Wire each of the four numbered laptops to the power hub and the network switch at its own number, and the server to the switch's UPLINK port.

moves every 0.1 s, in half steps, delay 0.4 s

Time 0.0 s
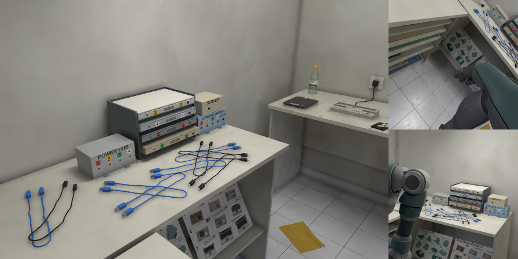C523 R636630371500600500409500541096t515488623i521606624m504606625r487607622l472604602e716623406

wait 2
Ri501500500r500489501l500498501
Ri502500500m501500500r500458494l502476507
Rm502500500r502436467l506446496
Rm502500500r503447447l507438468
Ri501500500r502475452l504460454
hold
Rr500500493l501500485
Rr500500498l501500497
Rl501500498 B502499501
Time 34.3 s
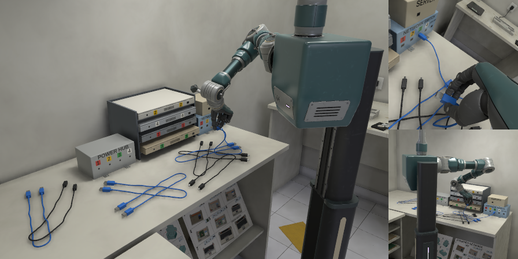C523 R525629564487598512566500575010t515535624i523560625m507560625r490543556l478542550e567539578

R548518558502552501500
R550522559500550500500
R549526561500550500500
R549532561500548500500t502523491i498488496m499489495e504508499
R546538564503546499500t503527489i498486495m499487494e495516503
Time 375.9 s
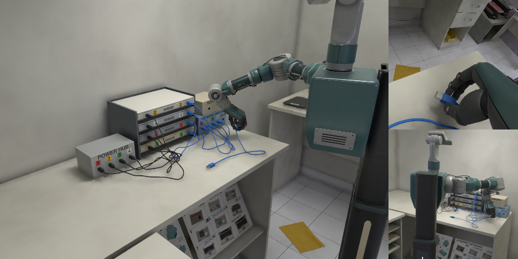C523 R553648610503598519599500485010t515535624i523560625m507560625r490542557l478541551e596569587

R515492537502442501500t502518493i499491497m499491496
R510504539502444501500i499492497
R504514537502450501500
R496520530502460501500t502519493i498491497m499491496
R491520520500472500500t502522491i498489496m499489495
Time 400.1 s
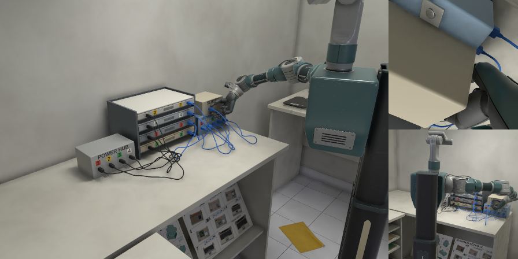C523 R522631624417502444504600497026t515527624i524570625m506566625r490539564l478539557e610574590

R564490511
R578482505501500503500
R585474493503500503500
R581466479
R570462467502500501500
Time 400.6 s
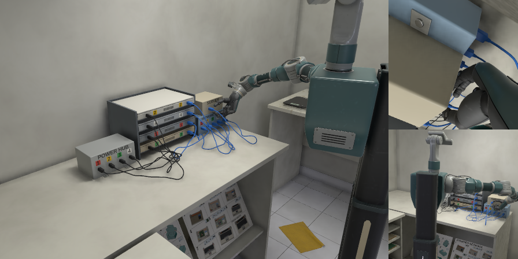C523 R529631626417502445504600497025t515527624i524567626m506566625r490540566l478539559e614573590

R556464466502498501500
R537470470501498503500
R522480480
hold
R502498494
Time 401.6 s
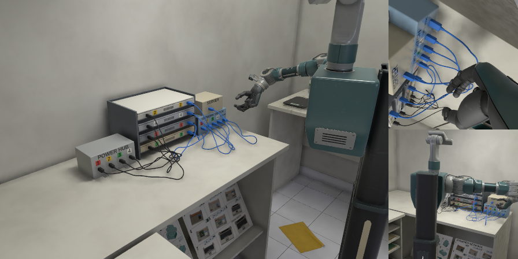C523 R553620619417501444501600499025t515527624i524567626m506566625r490540566l478539559e646568586

hold
hold
hold
hold
hold
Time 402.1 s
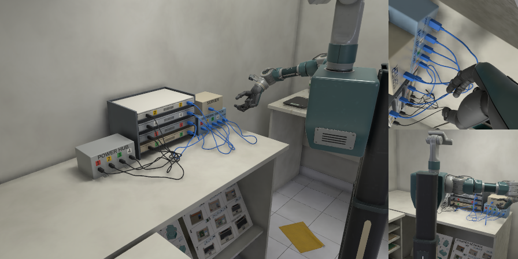C523 R553620619417500444501600499025t515527624i524567626m506566625r490540566l478539559e646568586

hold
hold
hold
hold
hold
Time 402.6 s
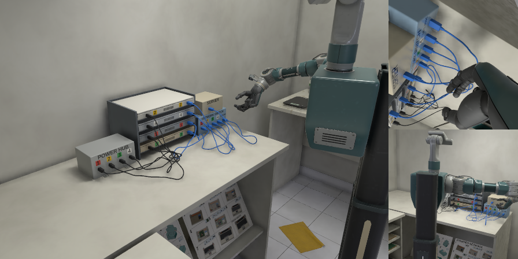C523 R553620619417500444501600499025t515527624i524567626m506566625r490540566l478539559e646568586

done
